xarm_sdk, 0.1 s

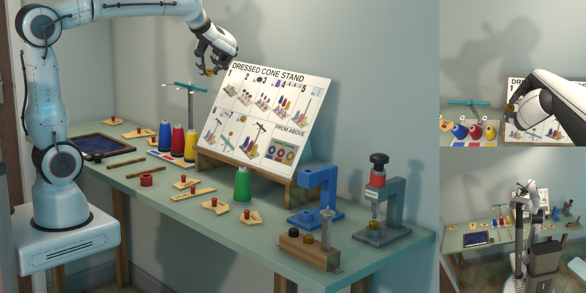R 604 20 1139, 11 47 -88, 96 -27 -2, 11, tips 21 43 176, 22 87 179, 10 64 90, -14 60 80, -31 59 73. Base. Camera -618 -1506 1490, 61 74 -30, 77 -64 0
arm.set_servo_cartesian([603.8, 20.4, 1139.0, -178.6, -28.9, 73.7])
arm.set_gripper_position(67)
arm.move_thumb(21.4, 43.3, 176.3)
arm.move_index(21.8, 86.7, 178.6)
arm.move_middle(9.5, 63.9, 89.6)
arm.move_ring(-14.0, 60.2, 79.8)
arm.move_little(-30.9, 59.0, 72.6)
base.move(0.0, 0.0, 0.0)

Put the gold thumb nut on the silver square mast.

arm.set_servo_cartesian([625.4, 78.6, 1151.6, -180.3, -24.2, 80.9])
arm.set_gripper_position(0)
arm.move_thumb(22.1, 53.3, 174.2)
arm.move_index(22.9, 77.3, 176.0)
arm.move_middle(9.4, 64.0, 89.7)
arm.move_ring(-14.2, 60.5, 79.4)
arm.move_little(-30.4, 58.9, 72.6)
